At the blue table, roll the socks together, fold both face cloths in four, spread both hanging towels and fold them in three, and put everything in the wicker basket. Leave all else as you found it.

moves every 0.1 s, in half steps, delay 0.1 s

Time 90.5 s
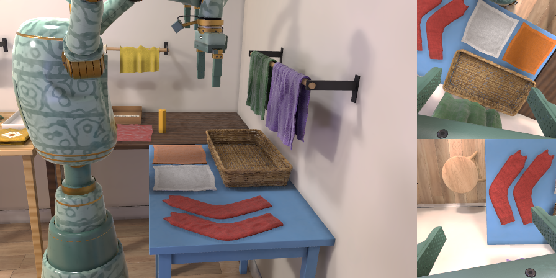C519 R501558514499600499466501594110e433497490 L485530634500600500465500594110e426497669

hold
B500498499
B499493496
R499500499 B498485492
L500498494 B498478488
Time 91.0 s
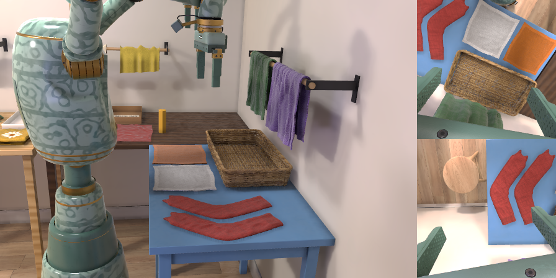C519 R501557512499600499466501594110e433497489 L486530632500600499466501594110e426497668

B497472485
B496466481
L499500499 B495461479
B495458477
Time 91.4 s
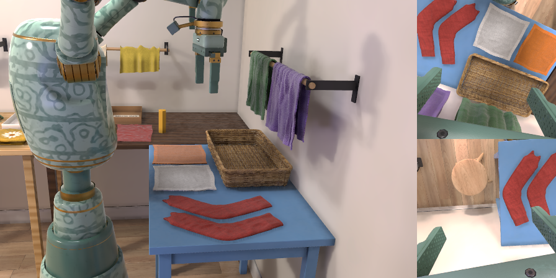C519 R499558491499600499472501596110e430497471 L491530612500600500471501596110e434497650

B495457476
B495457476
B495457477
B495459478
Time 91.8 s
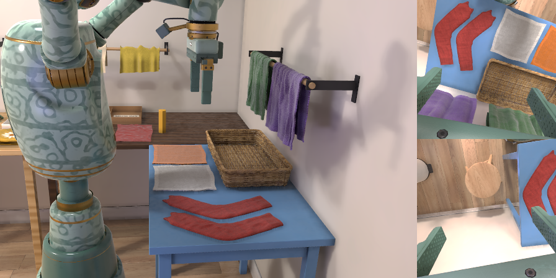C519 R496558465499600499478500598110e425497450 L496530586500600500478500597110e441497628

R499498501 B495462479
B496467482
B497473485
B498480489
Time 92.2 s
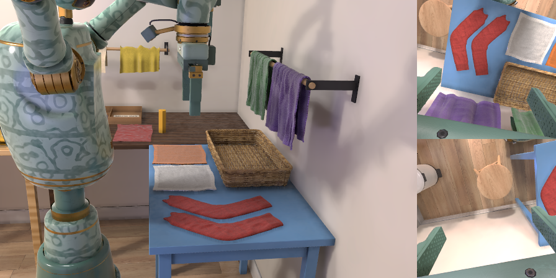C519 R491558444499600500484500599110e420497434 L498530565500600500483500599110e446497611

B499487493
hold
hold
hold
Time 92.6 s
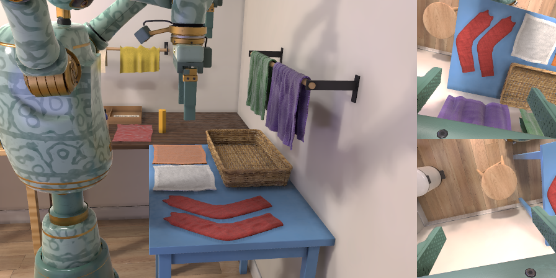C519 R491558440499600500485500599110e419497430 L499530560500600500484500599110e447497607

hold
hold
hold
hold
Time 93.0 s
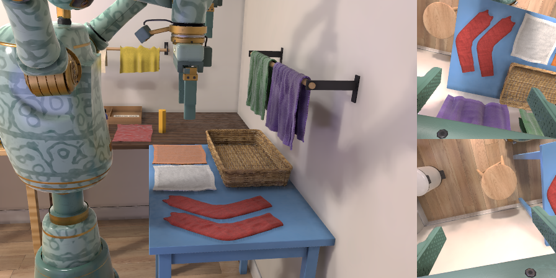C519 R491558440499600499485501599110e419497430 L499530561500600500484500599110e447497607

hold
hold
R500504500 L500504500
R500514500e501512501 L500514500e501512501
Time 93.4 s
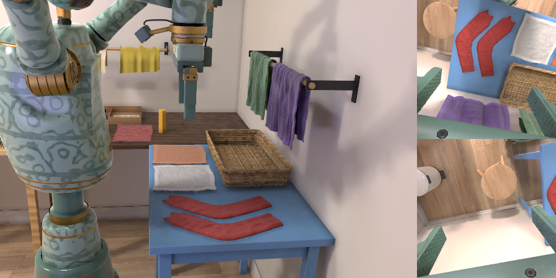C519 R491558440499600499485501599110e419497430 L499531561500600500484500599110e447497607

R500526500e501524504 L500526500e501524501
R500534500e501534504 L501536501e503534503
R501542501e501540501 L501542501e505538506
R500552500e503546497 L500552500e509544510
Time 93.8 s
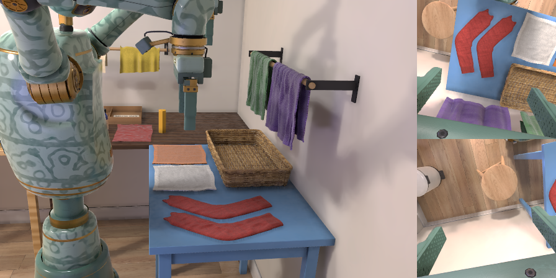C519 R491564440499600499485501599110e419501430 L499537561500600500484500599110e448502608

R500550500e503546497 L499552499e509544510
R500544500e503542500 L499544501e507540507
R499544501e501542501 L499542501e507542507
R499544501e501542501 L499544501e508542506
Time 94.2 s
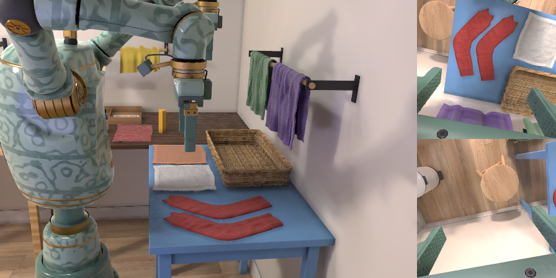C519 R491575440499600499485500599110e420511430 L499547561500600500484500599110e449511610

R500544500e504542502 L500544500e508542506
R500540500e503542503 L500540500e508540506
R500540500e503542503 L500542500e508542506
R499542501499500501500e501544501 L499544501e509542508
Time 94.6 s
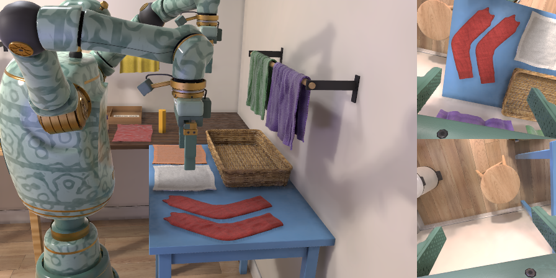C519 R491585440499600499485500599110e420522431 L500558561500600500484500599110e451522612

R497546500e503544500 L499546501e511544509
R499542499e501542501 L499542501500500503500e509542508
R500540500e500540503 L500540500e508540506
R499540501e500540503 L499540501500500500500e509540508
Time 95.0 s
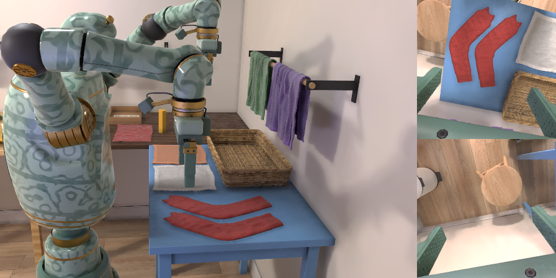C519 R491594440499600499485501599110e420531431 L500567561499600500484500599110e454531614

R499540501e500540503 L499540501e509540510
R499542501e500540503 L499542501e511540509
R500538500e498540504 L499538499e509540508
R499538499e498540504 L497538500e509540508
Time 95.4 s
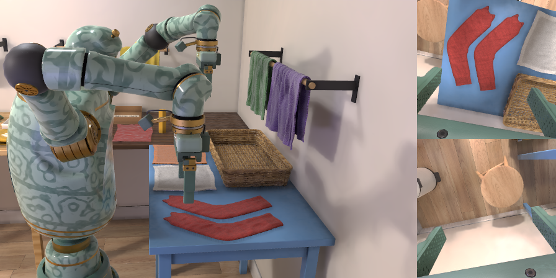C519 R491603440499600499485501599110e420540431 L500576561500600500484500599110e456539616

R497540500e498540504 L497540500e511540509
R497540500e497540505 L497538500e511540509
R497534500e497538508 L497532500e508538506
R497522500501500499500e495530510 L497522500e504530504
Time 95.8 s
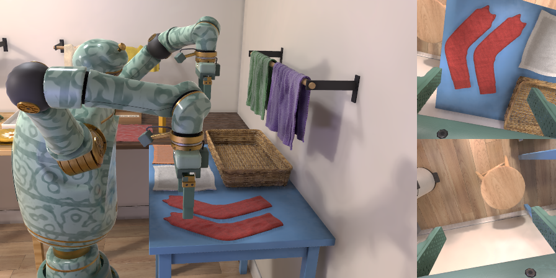C519 R491611440499600499485501599110e420548433 L499584561500600500484500599110e458548617

R497510500e495516510 L496512501e503516503
L494502500
hold
hold
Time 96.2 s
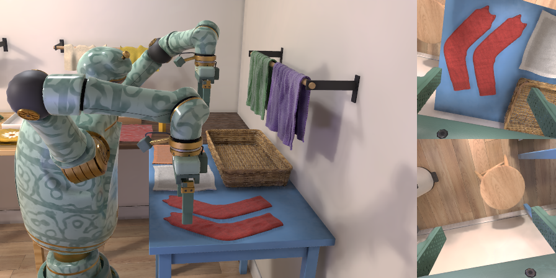C519 R491612440499600499485500599110e419550434 L499585561500600500484500599110e458550618

hold
hold
R499500501
L499502499499498499500
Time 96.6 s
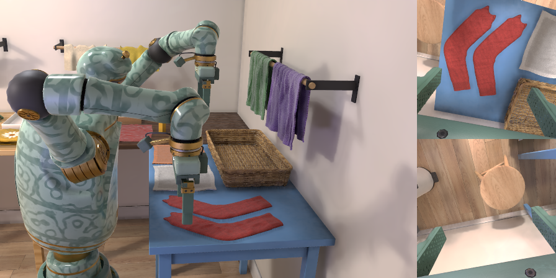C519 R491613440499600499485500599110e419550434 L499585561500600500484500599110e458549617

L496506493496498501500
L494508487493496504500e503504503
L491512481491492505500e503502500
L489516475488490508500e505506503
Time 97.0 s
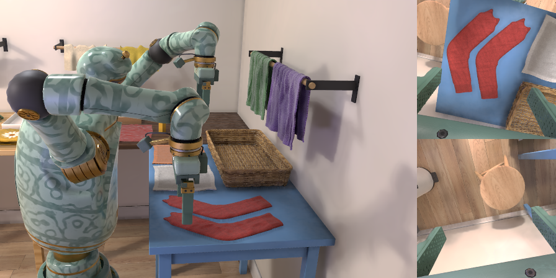C519 R491613440499600499485500599110e419550434 L498587558498600495481504598110e458550618

L485518468484488512500e510510505
L483518459479484516500e508510506
L479518452476478518500e511512506
L474516446475474523500e512514508
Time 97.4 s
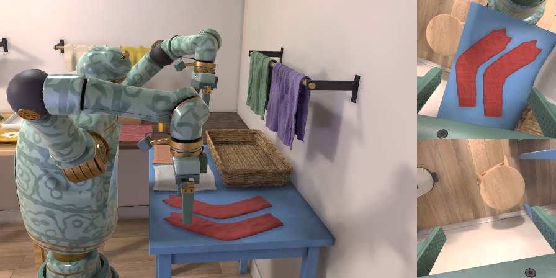C519 R491613440499600499485500599110e419550434 L495590551490598483471513595110e460552618

L468514440473470530500e515518508
L464510435472464535500e515518508
L462504430471460542500e515520508
L461494425469454549500e515522511
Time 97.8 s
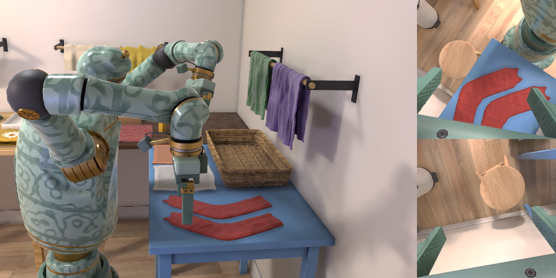C519 R491613440499600499485500599110e419550434 L487593536474587457442521578110e463556620

L462484424471450558500e516524512
L466474426473446569500e518526511
L473466425475440581500e518526511
L486460430479438588500e518530514
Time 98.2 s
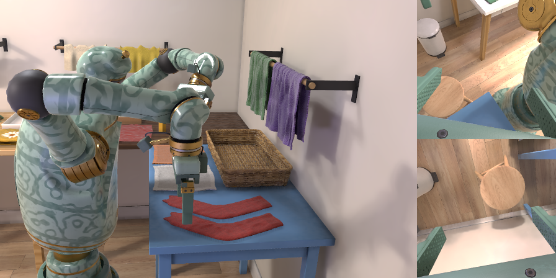C519 R491613440499600499485500599110e419550434 L481588520461559430411497546110e467560622

L501456438483436598500e518530514
L516456443486434611500e518532514
L534462451491434620500
L552476459495436627500
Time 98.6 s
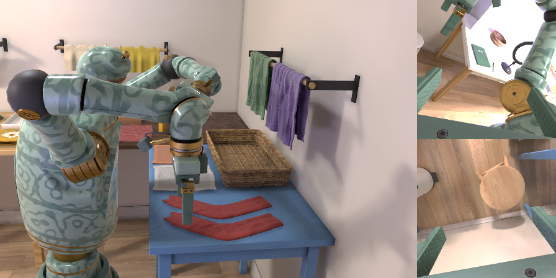C519 R491613440499600499485500599110e419550434 L483581509466526410420441513110e469565623

L566494469499438632500
L576518481502438638500
L584544490504436641500
L582570499507436638500
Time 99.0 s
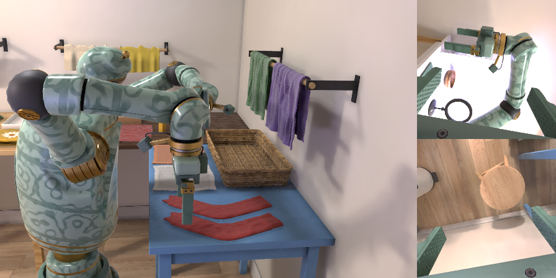C519 R491613440499600499485500599110e419550434 L497582504496505400504400494110e472571625

L575594509511436630500
L561612518513436620500e517544504
L545622527516438609500e516540494
L528624534520440598500e513534491
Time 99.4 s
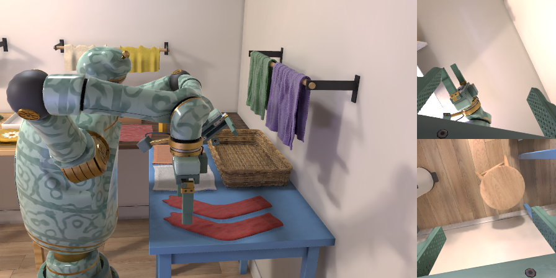C519 R491613440499600499485500599110e419550434 L513606507532529410586451515110e477581626

L507624542524442588500e512532489
L491620548528444580500e510530491
L478612554528448571500e509528489
L467602556530452564500e508526491
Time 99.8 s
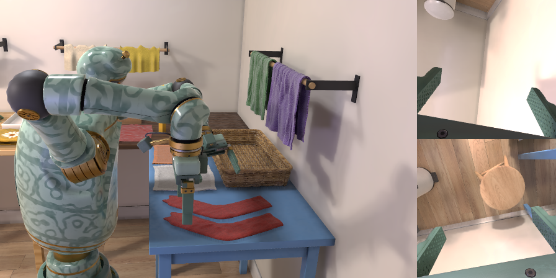C519 R491613440499600499485500599110e419550434 L512631516536564432588500547110e479589624

L457590560532454557500e508528488
L450580561534458550500e506524489
L448566559534464545500e506522489
L448556559534468539500e505522490
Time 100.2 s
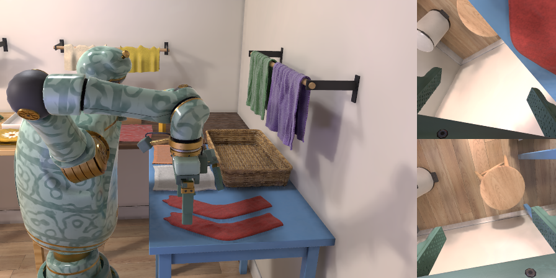C519 R491613440499600499485500599110e419550434 L503647527526586456568516571110e480593623

L450544555531472532500e505522490
L454534551530476527500e503518492
L459528547528480523500e503518492
L465520542526484517500e502514493
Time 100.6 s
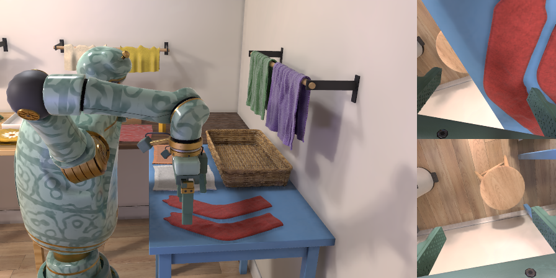C519 R491613440499600499485500599110e419550434 L493656538511597479549513586110e481598622

L468514536522486513500e502514493
L474510531519490510500e502512493
L479508524515492508500e502510493
L485504519511494506500e502506496
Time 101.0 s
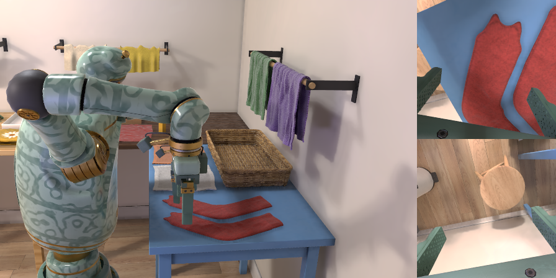C519 R491613440499600499485500599110e419550434 L486659546502600496540503592110e481601621

L489502512510496505500e502504496
L494500508e500504497
hold
L499500501
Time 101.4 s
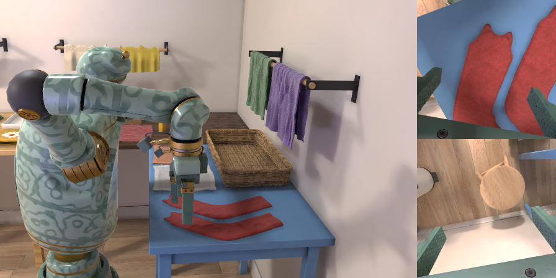C519 R491613440499600499485500599110e419550434 L485659548500600500538500593110e481602620

hold
hold
hold
R499500499
R502502496501502499500
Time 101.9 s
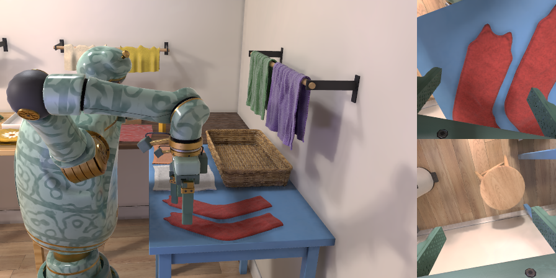C519 R491613440499600499485500599110e419550434 L485659548500600500538500593110e481602620

R505508490506504498500e498516486
R508514485509506495500e497528473
R510520481510508494500e498540464
R514528477513512494500e500548460
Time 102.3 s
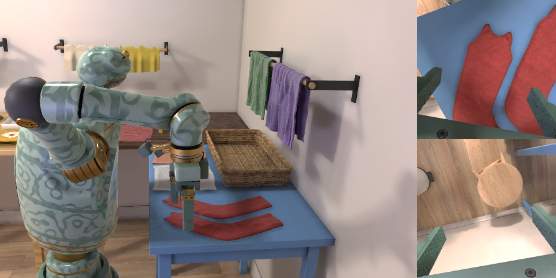C519 R492616437502600505489495599110e419555429 L485659548500600500538500593110e481602620

R518538476516512494500e504560456
R524546476519512494500e508570455
R528556480522514494500e514582453
R536566489523514496500e524590455
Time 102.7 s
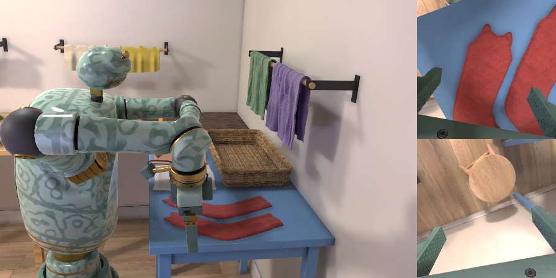C519 R496624433507598516496484599110e420565422 L485659548500600500538500593110e481602620

R544574498523512496500e534598460
R552582513523510499500e546604467
R559588531523506501500e560608477
R567590548521504503500e570606489
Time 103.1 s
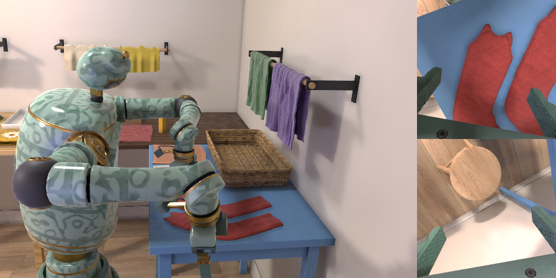C519 R508643435510593534505465594110e430592412 L485659548500600500538500593110e481602620

R572588567518500503500
R578586588515498505500e592598517
R580578608512494505500e601588533
R583564627508490503500e610574549
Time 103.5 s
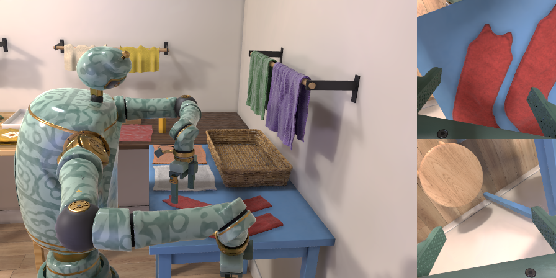C519 R524661453505589545504454589110e449612416 L485659548500600500538500593110e481602620

R578554639503486503500e612560563
R572538647497484500500e607542573
R566526653493482498500e604526584
R557514655490480495500e602512594
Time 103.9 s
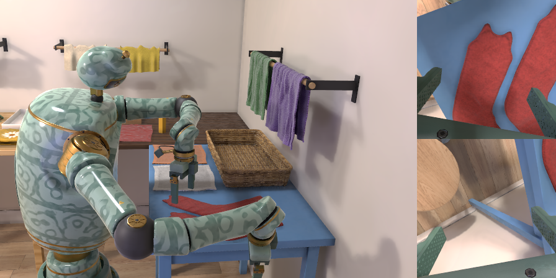C519 R539671483498589545495455589110e473622431 L485659548500600500538500593110e481602620

R552502655485480492500e594498601
R544492646482480489500e580486603
R534484635481480485500e569478602
R528478625480482483500e555472598
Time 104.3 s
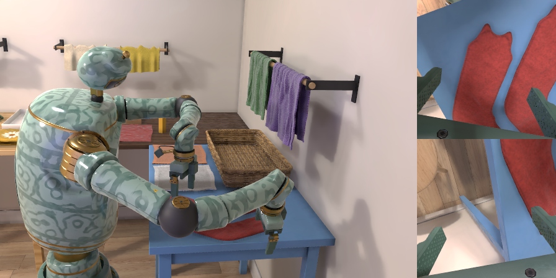C519 R548670511497594535480465592110e487621448 L485659548500600500538500593110e481602620

R523474613478484482500e547468595
R519472600480482480500e536464589
R515472586480484480500e525466579
R510470574483486481500e518468572
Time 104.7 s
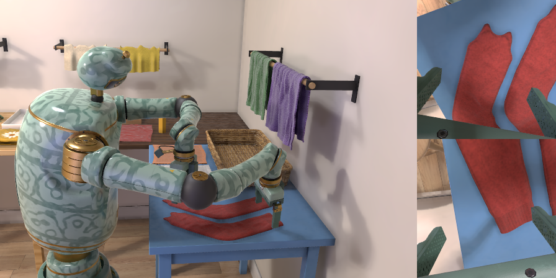C519 R553664536508598519463485592110e499613473 L485659548500600500538500593110e481602620

R508474560485488484500e512472559
R506478549488490487500e507476547
R503484537491494490500
R501488523493496493500
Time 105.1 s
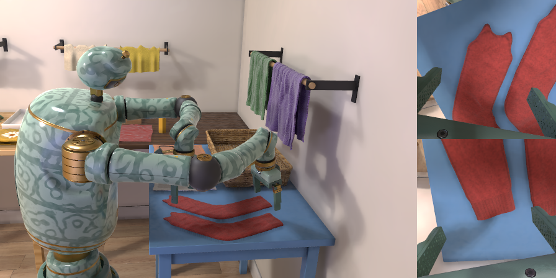C519 R555660547516598511456498590110e500608484 L485659548500600500538500593110e481602620

R501492510
R500496503
hold
hold
hold
